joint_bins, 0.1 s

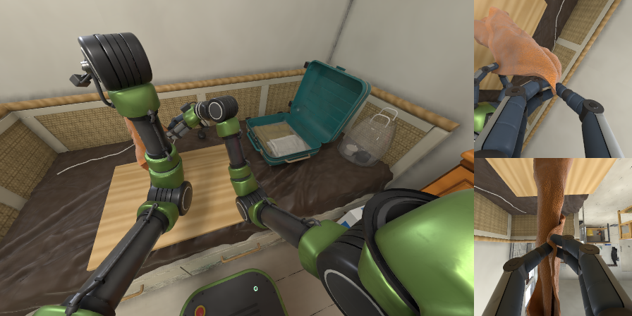R joints -12 41 110 30 -84 -129, 629 71 369, 5 86 -50, -100 1 -7, 0, tips 0 -6 145, 12 4 147, -12 5 147. L joints -23 60 118 -46 -94 -167, 642 131 539, 71 16 -69, 58 42 69, 0, tips 0 9 146, 12 -7 147, -12 -5 147. Torso joints 237. Base. Head -18 46. Camera 111 -25 722, 66 -21 -72, -31 -95 0

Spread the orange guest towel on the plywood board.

130 129 133 123 124 129 0 128 128 128 128 128 128 128 128 128 128 128 128 128 128 128 0 128 128 128 128 128 128 128 128 128 128 128 128 128 128 128
